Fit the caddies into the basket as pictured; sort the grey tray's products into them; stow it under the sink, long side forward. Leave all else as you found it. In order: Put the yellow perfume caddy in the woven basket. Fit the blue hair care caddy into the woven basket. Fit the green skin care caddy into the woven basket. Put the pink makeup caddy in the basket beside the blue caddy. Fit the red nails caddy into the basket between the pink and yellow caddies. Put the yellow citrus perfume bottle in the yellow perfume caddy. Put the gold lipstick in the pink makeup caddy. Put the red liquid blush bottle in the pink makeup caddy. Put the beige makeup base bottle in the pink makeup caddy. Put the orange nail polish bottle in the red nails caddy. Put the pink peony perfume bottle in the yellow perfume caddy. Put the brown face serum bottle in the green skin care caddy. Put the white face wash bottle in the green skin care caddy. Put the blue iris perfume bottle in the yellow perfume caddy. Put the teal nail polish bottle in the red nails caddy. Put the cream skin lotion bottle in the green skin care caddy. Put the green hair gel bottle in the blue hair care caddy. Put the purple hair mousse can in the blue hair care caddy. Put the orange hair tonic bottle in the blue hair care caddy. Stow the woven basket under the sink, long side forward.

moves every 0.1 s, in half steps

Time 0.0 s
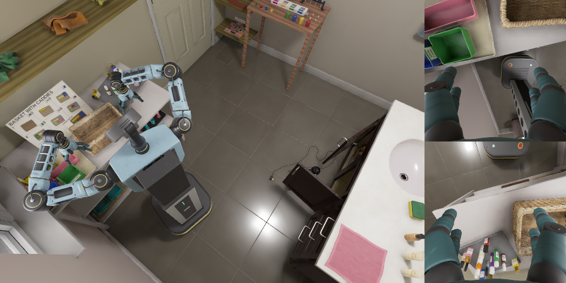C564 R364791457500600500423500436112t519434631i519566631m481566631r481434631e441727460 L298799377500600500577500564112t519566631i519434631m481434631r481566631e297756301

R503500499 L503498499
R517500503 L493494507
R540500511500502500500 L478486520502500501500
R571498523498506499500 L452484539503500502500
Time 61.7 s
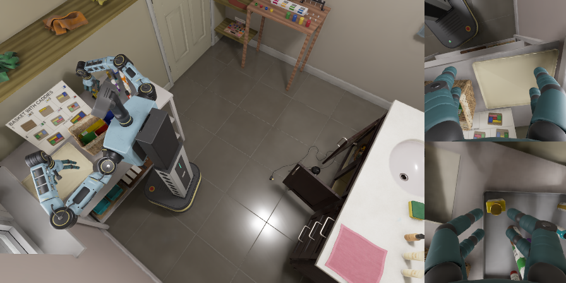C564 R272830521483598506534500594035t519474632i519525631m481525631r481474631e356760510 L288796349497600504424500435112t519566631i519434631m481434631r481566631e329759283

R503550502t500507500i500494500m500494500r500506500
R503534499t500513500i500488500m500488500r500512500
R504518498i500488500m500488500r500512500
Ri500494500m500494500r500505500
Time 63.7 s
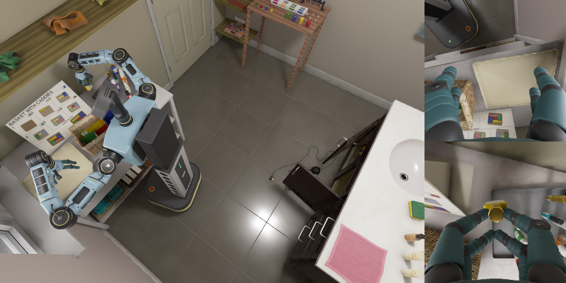C564 R272805515483598507540500592016t519485631i519518631m481506627r481494627e358749510 L288796349497600504424500435112t519566631i519434631m481434631r481566631e329759283

R508418399500516500500
R509444383500518500500
R511466373500518500500
R511484368498520499500
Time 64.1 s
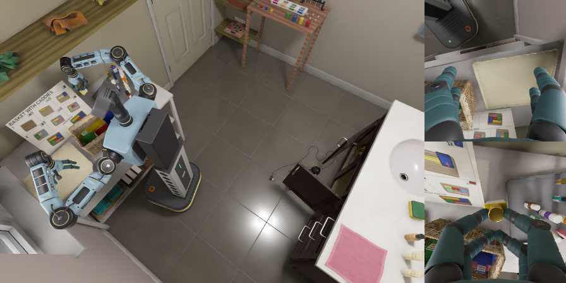C564 R273795494483598509550500587016t519485631i519518631m481506627r481494627e358742507 L288796349497600504424500435112t519566631i519434631m481434631r481566631e329759283

R510492365498520499500e470474460
R510498365498520499500
R510498365500520500500
R512500366498520499500
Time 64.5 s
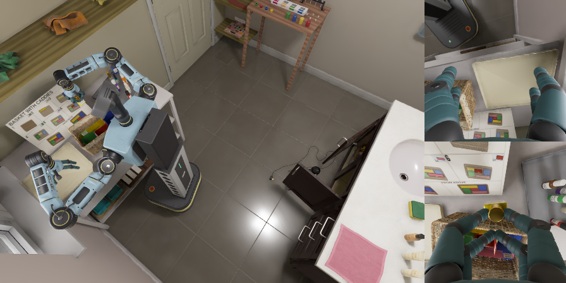C564 R275795470485598511560500580016t519485631i519518631m481506627r481494627e352738500 L288796349497600504424500435112t519566631i519434631m481434631r481566631e329759283

R512498366498520499500
R512498366498518499500
R511502368499518502500
R512518374499516502500
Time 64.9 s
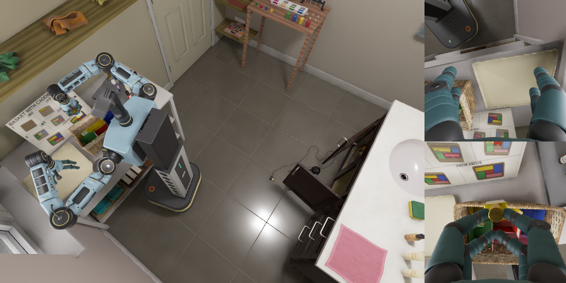C564 R276795446487598513569500572016t519485631i519518631m481506627r481494627e344736488 L288796348497600504424500435112t519566631i519434631m481434631r481566631e329759283

R510540384499516502500e461506426
R509572414498514499500e464520440
R508598446498514499500
R506600475499510502500
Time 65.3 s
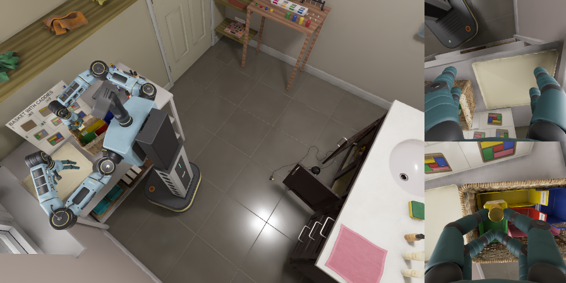C564 R277809431489598514576499565016t519485631i519518631m481506627r481494627e338738477 L288796348497600504424500435112t519566631i519434631m481434631r481566631e329759283

R504582493499506502500
R504548500
R503520502
hold
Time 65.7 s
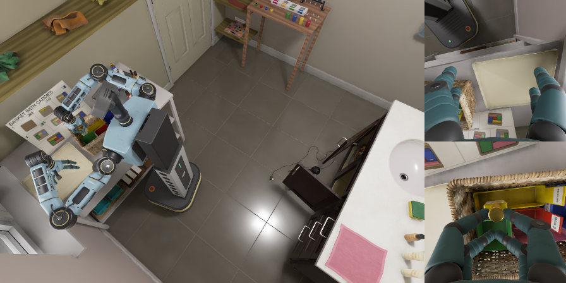C564 R277817431488598514577500564016t519485631i519518631m481506627r481494627e336743476 L288796349497600504424500435112t519566631i519434631m481434631r481566631e329759283

hold
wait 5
R503498502
hold
hold
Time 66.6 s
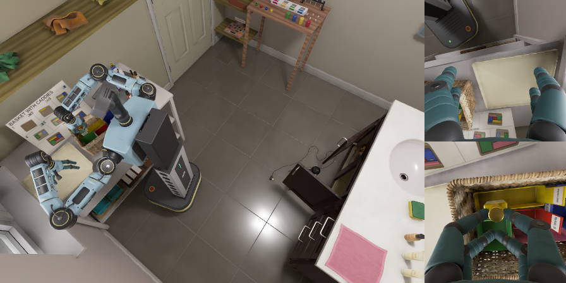C564 R277817431488598514577500564016t519485631i519518631m481506627r481494627e336743476 L288796348497600504424500435112t519566631i519434631m481434631r481566631e329759283

R501518503500502500500
R500540504
R501568503i500477490
R502580501
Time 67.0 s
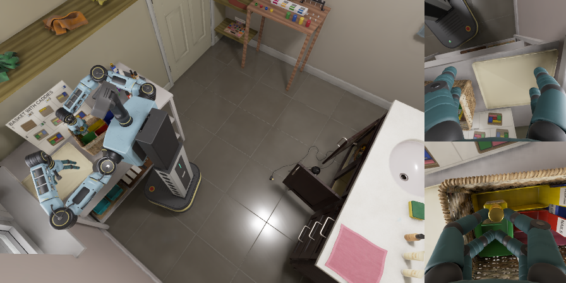C564 R277824432489598514577500563016t519485631i519518631m481506627r481494627e335746476 L288796348497600504424500435112t519566631i519434631m481434631r481566631e329759283

R503574499
R503556502t500510496i500483493m500493497r500506497
R503530502t500503499i500494498m500498499r500502499
R503512502t500499500i500501500m500501500r500499500
